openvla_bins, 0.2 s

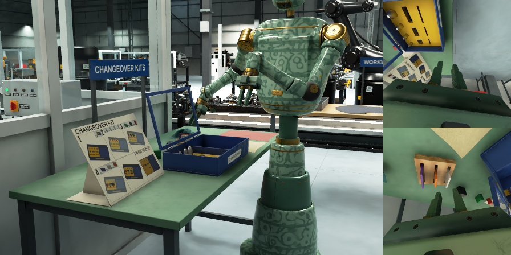R 0 -22 2292, -44 89 -13, 53 13 -84, 27. L 229 -112 1753, -29 94 -19, 76 10 -64, 23. Base. Camera 504, -1 -98 -17

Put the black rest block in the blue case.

100 128 139 127 125 130 63 128 128 128 128 128 128 53 128 128 128
